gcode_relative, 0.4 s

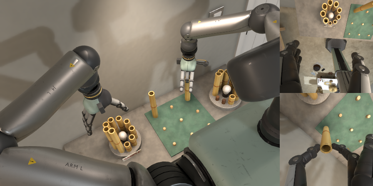R 626 -190 1034, 0 1 -100, -77 64 0, 25, tips 0 -23 144, 23 96 135, 0 20 146, -23 97 134. L 439 284 1293, 0 0 -100, 0 -100 0, 126, tips 0 76 145, 23 -74 147, 0 -74 147, -23 -74 147. Base. Camera -39 272 1953, 60 -17 -78, -44 -89 -15

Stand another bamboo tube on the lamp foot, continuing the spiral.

T1 G91 G1 X-16.9 Y-14.4 Z50.1 A-0.1 B-0.1 C-2.4 S10.4
T1 M100 (thumb) 0.0 1.0 -0.4
T1 M100 (index) 0.0 -6.1 3.5
T1 M100 (ring) 0.0 -6.2 4.4
